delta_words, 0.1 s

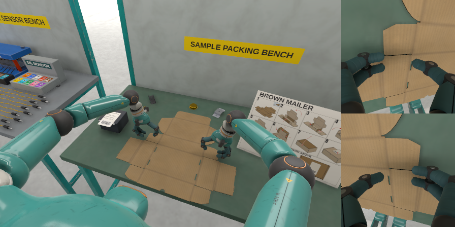R 184 710 544, -26 96 8, 90 27 -33, 48, tips 0 -34 134, 12 31 132, -12 31 132. L -120 710 654, 27 96 -9, 90 -28 -33, 48, tips 0 34 134, 12 -31 131, -12 -31 132. Base. Camera 752, -1 65 76, 100 1 0

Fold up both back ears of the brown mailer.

R right 16 up 3 away 14 tipaway 1 tipleft 3 close 6t500503496i500499499m500499499 L left 4 up 3 away 21 tipnear 1 tipright 3 close 8t500492497i500505500m500504500
